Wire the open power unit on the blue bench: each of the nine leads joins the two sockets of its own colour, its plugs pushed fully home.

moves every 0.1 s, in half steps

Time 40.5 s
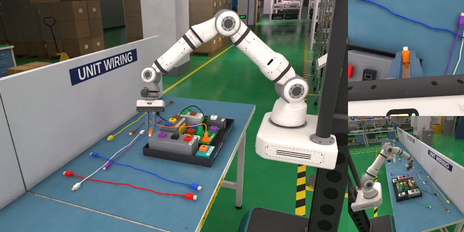C521 R470624532495594466401500513013e551519556

R615486481568518487500
R619496479567518485500
R624498480569518483500
R629498477570518482500
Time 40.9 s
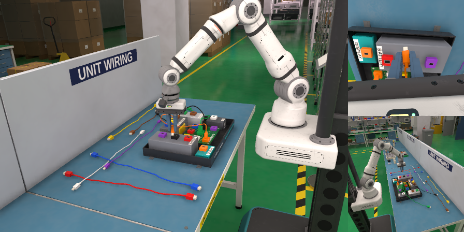C521 R494622527503599511403500526013e564510543

R632502479568520481500
R623526489561518479500
R604550505551516481500
R566564518531510487500
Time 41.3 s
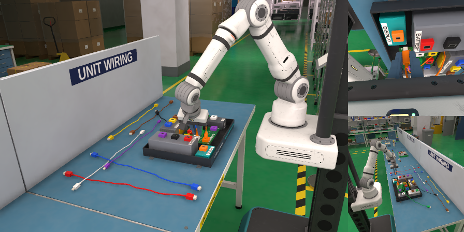C521 R518627525519585549407499537013e566513529

R532560521
R511536515
R503514507500500500500
hold
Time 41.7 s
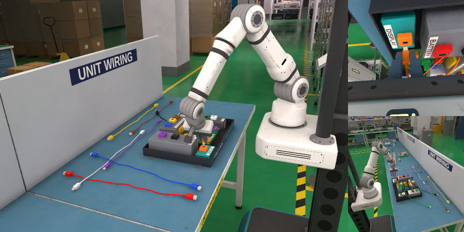C521 R523635528522582553408499539013e562517527

R500500500
hold
R499504498
R499510498
R498516501
